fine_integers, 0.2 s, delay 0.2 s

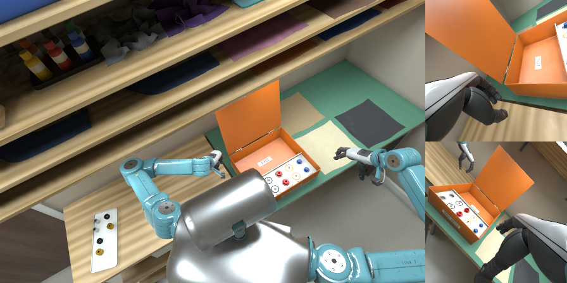R 471 -327 263, 0 0 -100, 63 78 0, 96, tips 15 -12 123, 21 106 124, 4 106 125. L 412 210 153, 2 -2 -100, -100 -4 -2, 25, tips 16 -27 125, 21 -67 126, 4 -67 126. Base. Camera -56 -77 1178, 48 29 -83, 29 -94 -16
47061,-32721,26252,-10478,-29576,-47,9600,1502,-1201,12308,2121,10562,12426,405,10631,12533,41238,21049,15296,-22621,21768,-385,2484,1570,-2681,12459,2107,-6667,12580,448,-6663,12570,0,0,0

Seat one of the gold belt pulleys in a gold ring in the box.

47058,-32730,26258,-10517,-29580,-56,9600,1500,-1198,12308,2123,10560,12426,403,10630,12534,41618,27037,14736,-23574,20719,-62,2486,1540,-2640,12461,2104,-6674,12579,451,-6670,12567,-9,-2,-1
